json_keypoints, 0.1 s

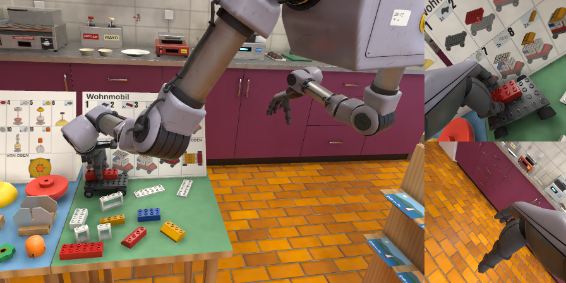R 491 -317 148, 0 0 -100, 100 0 0, 96, tips 15 -12 123, 26 105 124, 5 106 125, -16 106 122, -40 102 103. L 505 416 54, 3 -7 -100, -94 34 -5, 25, tips 14 -21 124, 22 -61 125, 5 -62 125, -12 -42 56, -28 -40 51. Base. Camera -393 585 597, 76 -49 -43, -52 -85 7
{"right": {"points": [490.6, -317.0, 268.1, 432.6, -317.1, 148.1, 548.6, -317.1, 148.1], "thumb": [15.0, -12.0, 123.1], "index": [25.9, 105.4, 124.4], "middle": [5.0, 106.3, 125.3], "ring": [-16.1, 106.2, 121.7], "little": [-39.7, 102.0, 103.2]}, "left": {"points": [501.4, 424.4, 174.1, 483.4, 423.8, 53.3, 525.9, 408.5, 55.5], "thumb": [14.1, -21.4, 124.0], "index": [21.7, -61.2, 125.5], "middle": [5.0, -62.2, 124.7], "ring": [-11.7, -42.1, 56.4], "little": [-27.6, -39.5, 50.7]}, "base": [0.0, 0.0, 0.000]}

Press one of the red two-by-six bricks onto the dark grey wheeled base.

{"left": {"points": [501.5, 423.7, 171.8, 490.4, 420.6, 51.4, 518.9, 410.3, 52.8], "thumb": [19.4, -60.0, 109.2], "index": [19.7, -39.2, 116.2], "middle": [5.0, -44.2, 115.7], "ring": [-11.5, -41.3, 56.8], "little": [-27.3, -39.2, 51.5]}}
